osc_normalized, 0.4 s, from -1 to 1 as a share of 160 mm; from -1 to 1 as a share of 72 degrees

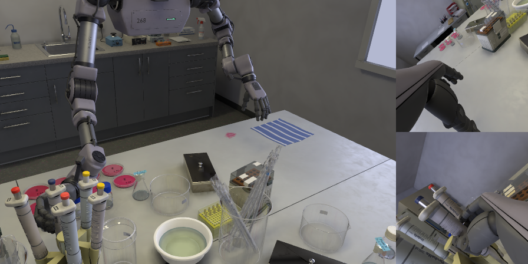R 596 -509 227, 100 0 4, 0 -100 6, 18, tips 16 30 124, 22 63 125, 5 62 125, -12 62 122, -31 59 110. L 249 374 203, 0 0 -100, -100 0 0, 96, tips 15 12 123, 26 -105 124, 5 -106 125, -16 -106 122, -40 -102 103. Base. Camera 1335 -576 802, -76 47 -44, 51 86 4

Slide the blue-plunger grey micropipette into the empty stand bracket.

[-0.020, 0.000, -0.005, 0.000, 0.000, 0.000, 0.58, -0.018, -0.196, 0.075, 0.006, 0.120, 0.044, 0.000, 0.051, 0.018, 0.000, 0.043, 0.012, 0.000, 0.000, 0.000, 0.000, 0.000, 0.000, 0.000, 0.000, 0.000, -1.00, 0.000, 0.000, 0.000, 0.000, 0.000, 0.000, 0.000, 0.000, 0.000, 0.000, 0.000, 0.000, 0.000, 0.000, 0.000, 0.000, 0.000, 0.000]
